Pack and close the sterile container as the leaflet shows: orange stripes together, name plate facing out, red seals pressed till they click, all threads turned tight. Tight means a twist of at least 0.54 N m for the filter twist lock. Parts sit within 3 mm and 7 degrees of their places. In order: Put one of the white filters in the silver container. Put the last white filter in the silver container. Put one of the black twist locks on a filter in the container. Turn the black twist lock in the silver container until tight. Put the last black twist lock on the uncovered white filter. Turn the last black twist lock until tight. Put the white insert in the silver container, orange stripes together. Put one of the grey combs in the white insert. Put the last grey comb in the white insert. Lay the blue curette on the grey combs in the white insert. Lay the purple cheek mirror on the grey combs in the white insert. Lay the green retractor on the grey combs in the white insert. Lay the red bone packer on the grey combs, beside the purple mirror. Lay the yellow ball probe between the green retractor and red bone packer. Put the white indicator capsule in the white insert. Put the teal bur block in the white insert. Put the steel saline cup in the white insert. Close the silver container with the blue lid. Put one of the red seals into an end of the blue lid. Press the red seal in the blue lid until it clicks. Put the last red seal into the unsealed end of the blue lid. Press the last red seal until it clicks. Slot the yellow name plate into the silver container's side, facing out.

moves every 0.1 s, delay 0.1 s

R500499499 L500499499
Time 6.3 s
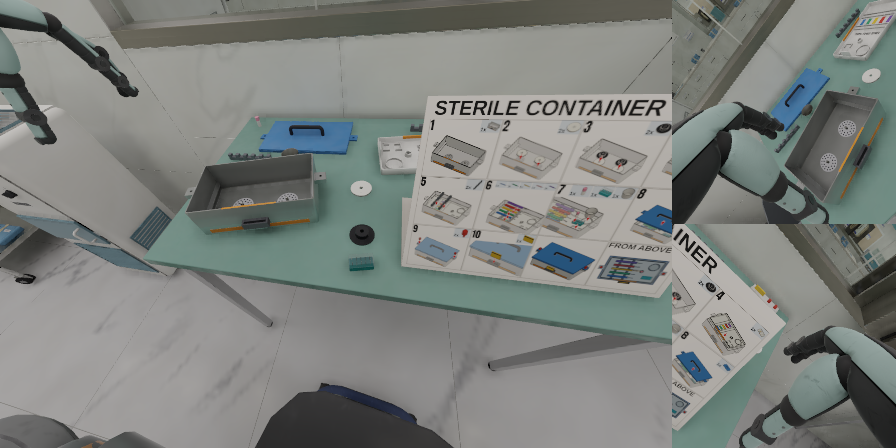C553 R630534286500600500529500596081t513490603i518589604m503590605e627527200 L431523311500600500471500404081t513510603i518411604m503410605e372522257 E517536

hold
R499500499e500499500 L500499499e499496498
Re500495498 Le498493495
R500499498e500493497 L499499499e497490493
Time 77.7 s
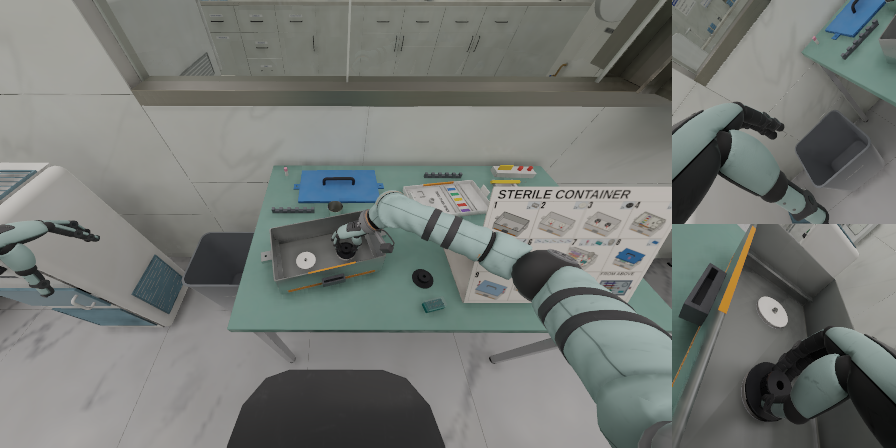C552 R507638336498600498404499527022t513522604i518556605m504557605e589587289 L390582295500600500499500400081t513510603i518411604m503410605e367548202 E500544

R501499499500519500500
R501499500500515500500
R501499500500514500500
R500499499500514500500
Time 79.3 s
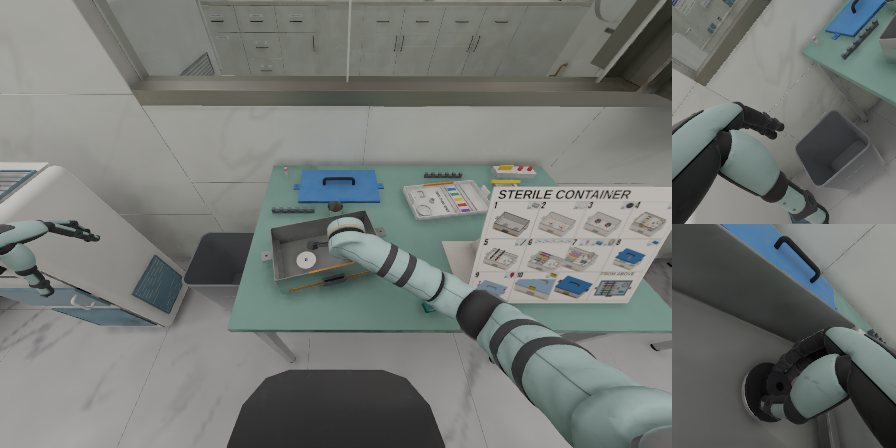C552 R507638337497600498528503596022t512521604i518555605m504556605e567607279 L390582295500600500499500400081t513510603i518411604m503410605e367548202 E500544

R501499499500512500500
R501499499500508500500
hold
hold
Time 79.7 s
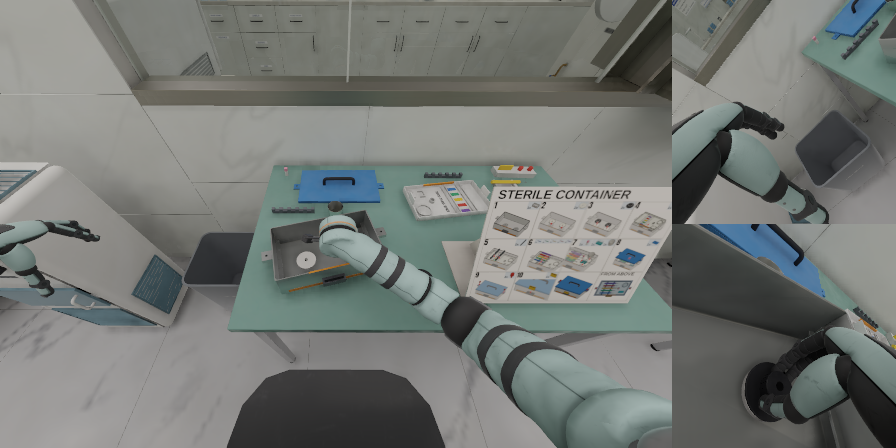C552 R507638337497600498544503590022t513521604i518555605m503556604e560609277 L390582295500600500499500400081t513510603i518411604m503410605e367548202 E500544

Rt503517495i499491497m501495498 L511503501501505500500t500498501i500502501m500503500
Rt501506499i500497499m500498499 L523509504503511500500t500492501i500508501m500508500
Rt500499500i500501500m500501500 L534515507504517500500t500489501i500511501m500512500
Rt500499500i500501500 L542519509505522499500t500487500i500512500m500512500
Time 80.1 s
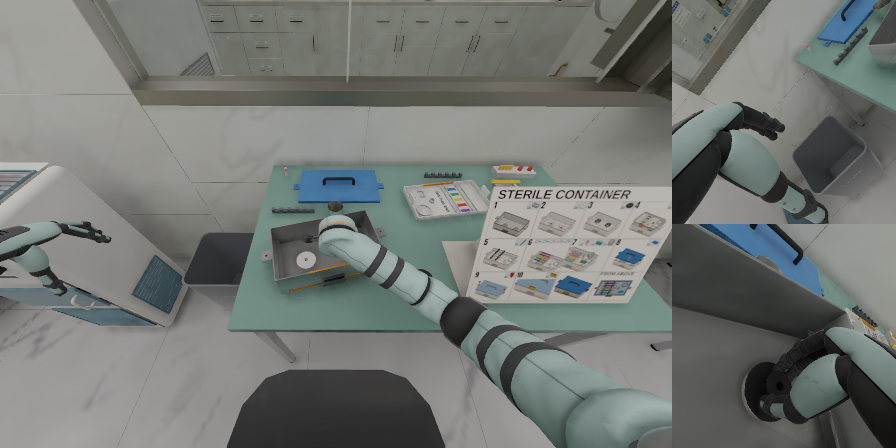C552 R507638337497600498544503590023t513521604i518556605m503557604e560609277 L394585296500600502491502400080t513507604i518415605m503414605e367549203 E500544

Rt500498500i500502500m500502500 L546521510506525498500t500489500i500511500m500512500
R500499499500498500500t500498500i500502500m500502500 L548521511506525497500t500488500i500511500m500512500
R500500500501490499500t500494500i500506500m500506500 L549522511506526497500t500486500i500511500m500512500
R501500501502482498500t500490500i499513501m500511501e522490511 L548521511506525497500t500488500i500511500m500512500
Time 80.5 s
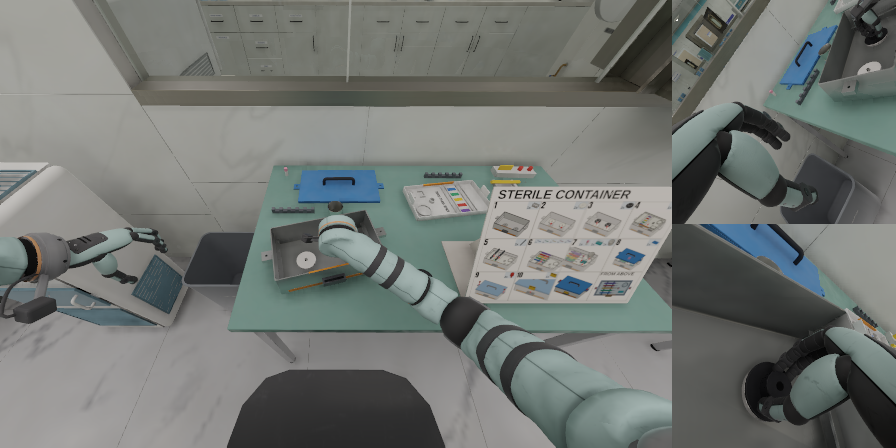C552 R507638337497600498543503590028t513518604i518558605m503559605e560609277 L414594301505599509457510410050t513492605i518430606m504430605e365549214 E500544

R501500501502479499500t500486500i499522500m500516501 L538516508504520497500t500494499i500503499m500502499
R501500500501479500500t500485500i499527498m500518500 L527512506502514497500t500501500i500502500m500501500
R500499499500480500500i500515499m500516500 L521510505502511497500t500498500i500503500m500503500e503485529
R500498498500480500500t500492500i500502500m500506500 L519508504503511498500t500492499i500507499m500504500e499515519
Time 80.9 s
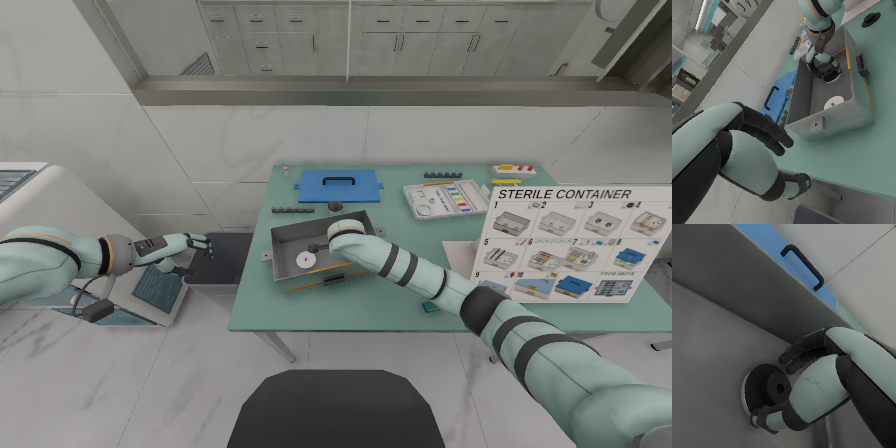C552 R507638338500600500515500599060t513504605i517579605m503575605e570605280 L431603305512599512432517428032t513482604i518438605m504437605e365539231 E500544

R500498498500474501500t500497500i500496501 L526511506503514497500t500499500i500502500m500501500
R500498497499464501500i500496501 L538518508503520496500t500496499i500503499m500502499
R501499498499457500500t500501500m500499500 L546521511503524495500t500502500i500499500m500501500
R501499499500454501500 L546520512503524495500
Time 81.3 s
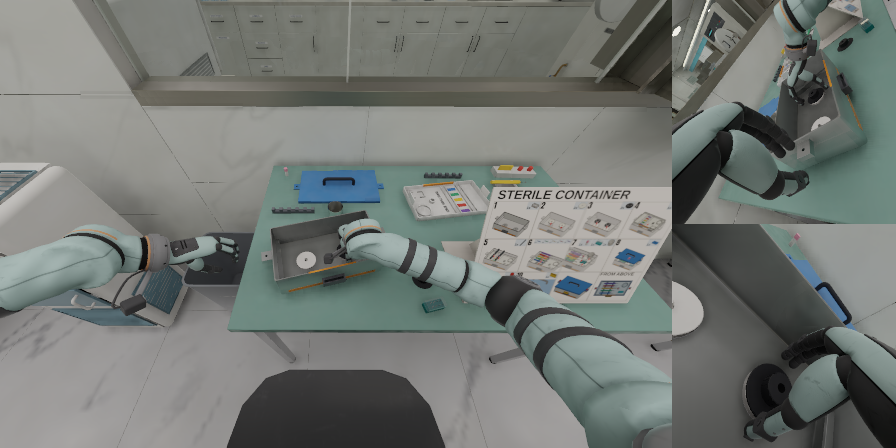C552 R507639337501600500473500596071t512497605i517581605m503581605e581598284 L443609309519597513419523446025t513479604i518442605m504441605e365559241 E500544

R502499498499454501500 L539516510502520496500t500502501i500498501
R502498498499455501500 L528511506501515497500
R501497498500455501500 L517506502501509498500
R502497498500455501500
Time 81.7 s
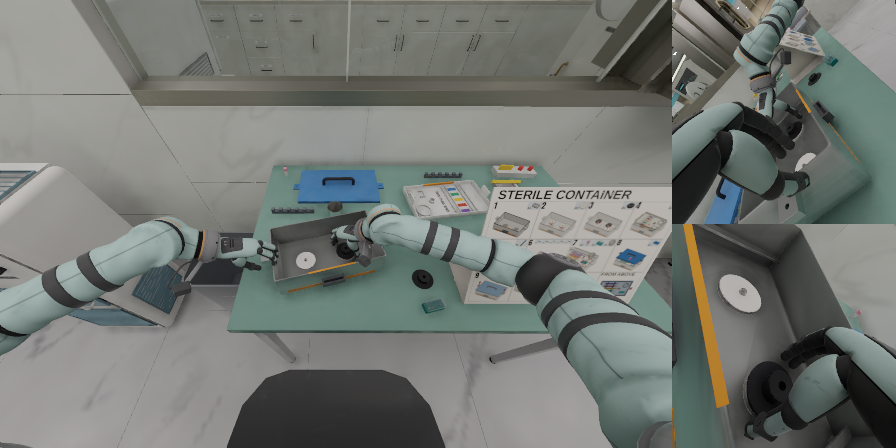C552 R507639336501600499418501557069t513498605i517580605m503580605e589587288 L459617312529595508408530475026t513480604i518441605m504442605e374579254 E500544

R501497499499455501500 L501499499
R500497499499454501500
R501498499500454501500 L500503500
R502498498500454501500 L500511499
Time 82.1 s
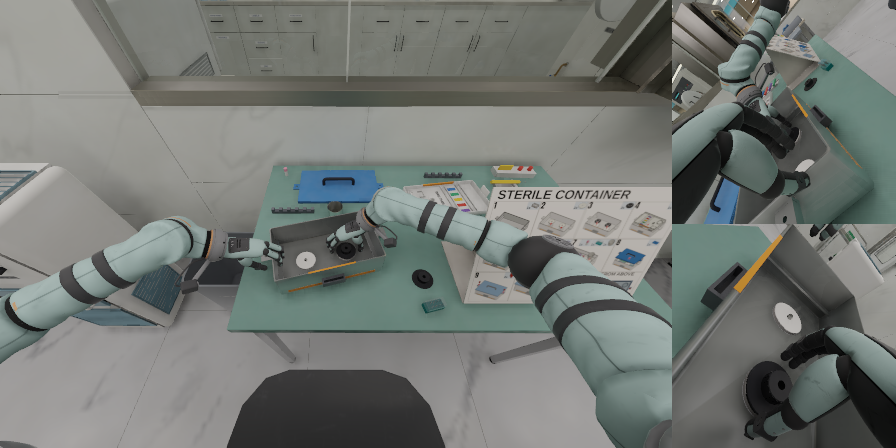C552 R507639336500600500400500491069t513498605i517580605m503580605e584582293 L461618313530595507408531477026t513480605i518441606m504442605e375581255 E500544

R501498498500455500500 L500515499
R501498499500454499500 L500514499
R501498499500459499500 L500510499t500494500i500506500m500505500
R501498499500469500500
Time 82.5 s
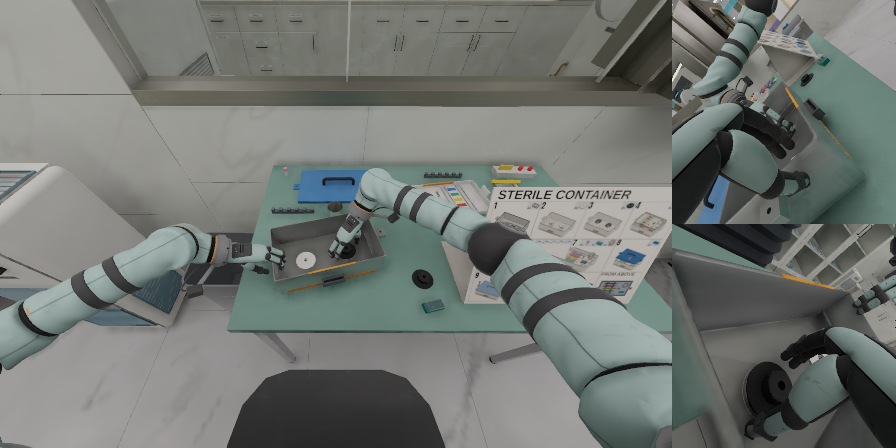C552 R508639336499600499430499429069t513498605i517580605m503580605e565580299 L461624313530595507408531477026t513480605i518441606m504442605e376584254 E500544

R502498498501480499500 Lt500494500i500506500m500505500
R502499498501492499500 Lt500495500i500506500m500505500
Lt500495500i500506500m500505500
Lt500495500i500506500m500505500
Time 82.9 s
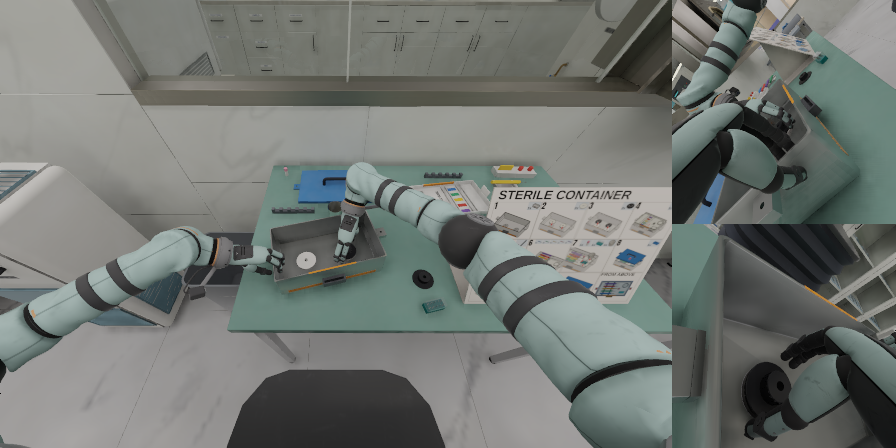C552 R508639336499600500456499410069t513498605i517580605m503580605e555577300 L461626313530595507408531477013t513474605i518448606m504448605e377585254 E500544

Lt500495500i500507500m500505500
Lt500495500i500506500m500505500
Lt500494500m500505500
Lt500494498i499507498m500501499
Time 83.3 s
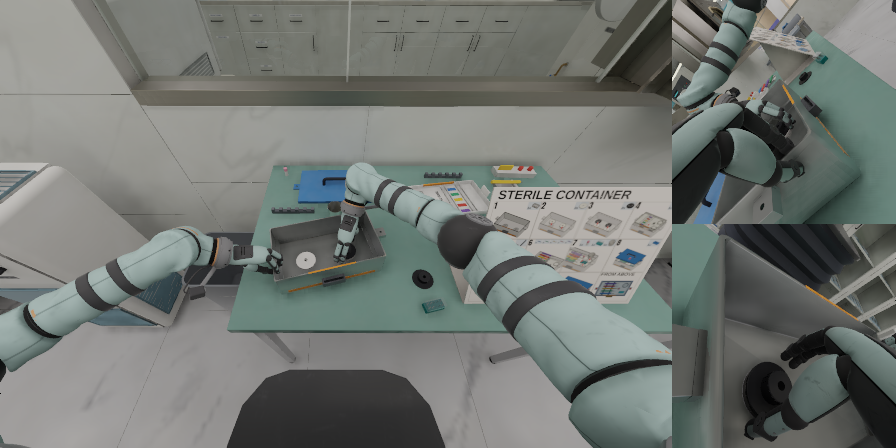C552 R508639336500600500456500410069t513498605i517580605m503580605e555577300 L461626313530595507408531477002t513469605i518454607m504453606e377585254 E500544

L501500498t501484493i499513495m500504497
Lt503475487i498519491m500507495
L501501499t504474486i498520490m500508495
L501502499
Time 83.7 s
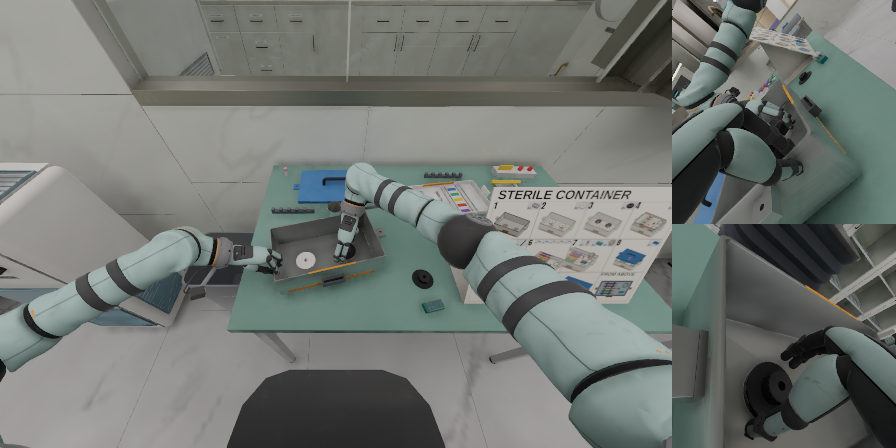C552 R508639336500600500455500410069t513498605i517580605m503580605e555577300 L461626313530595507408531477000t513467604i519456606m503455605e377585254 E500544

hold
R501498499 Lt504476488
hold
hold
hold
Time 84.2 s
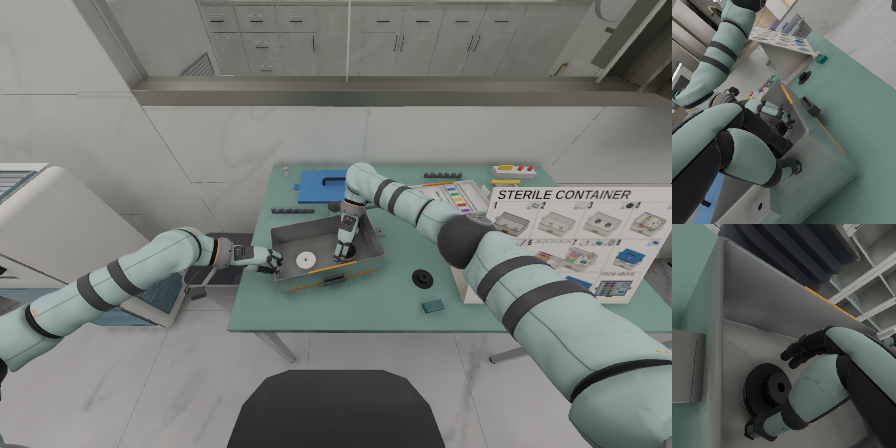C552 R508639336500600500455500410069t513498605i517580605m503580605e554577300 L461626313530595507408531477000t512466604i517455606m502454604e377585254 E500544

R501500499
R500503499
R499503498
R500502498500499500500
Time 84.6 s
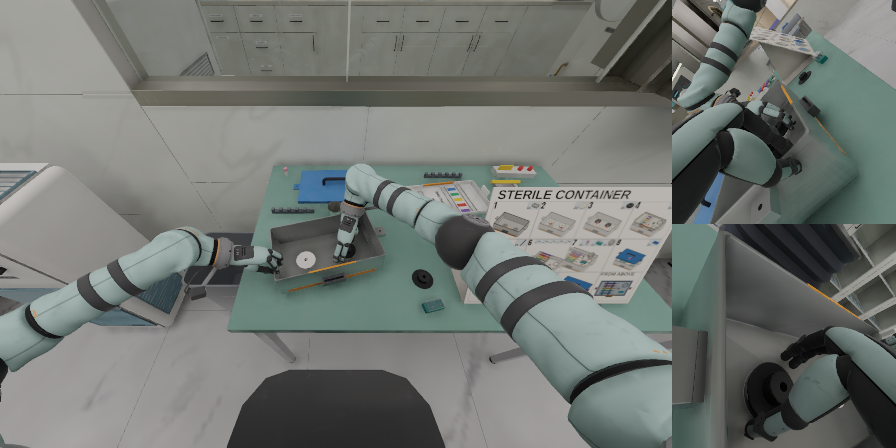C552 R508640336500600500455500410069t513498605i517580605m503580605e553578300 L461626313530595507408531477000t512466604i517455606m502454604e377585254 E500544

R501501499
hold
hold
Rt500502500i500498500m500497500
Rt500504500i500496500m500495500
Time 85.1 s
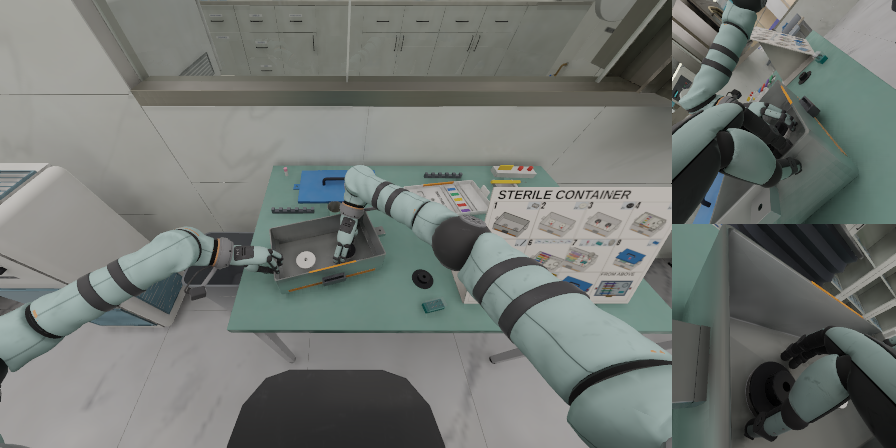C552 R508641336500600499456499410069t513498605i517580605m503580605e552578300 L461626313530595507408531477000t512466604i517455606m502454604e377585254 E500544

Rt500504500i500496500m500495500
Rt500504500i500496500m500495500
Rt500499500i500496500m500495500
Ri500496500m500495500
